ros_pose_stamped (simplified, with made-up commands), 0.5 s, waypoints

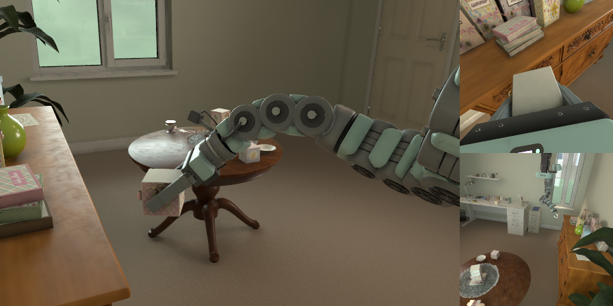R 554 -392 850, 75 -9 -66, -11 -99 0, 81. Base. Camera 473 437 1233, -8 -94 -33, -100 7 3
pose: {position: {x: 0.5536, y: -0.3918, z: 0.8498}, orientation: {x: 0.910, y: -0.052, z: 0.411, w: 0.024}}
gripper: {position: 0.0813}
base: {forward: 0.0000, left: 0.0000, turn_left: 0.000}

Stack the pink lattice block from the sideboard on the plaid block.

pose: {position: {x: 0.5539, y: -0.3924, z: 0.8504}, orientation: {x: 0.908, y: -0.053, z: 0.415, w: 0.025}}
gripper: {position: 0.0753}
base: {forward: 0.0114, left: -0.0618, turn_left: -0.021}
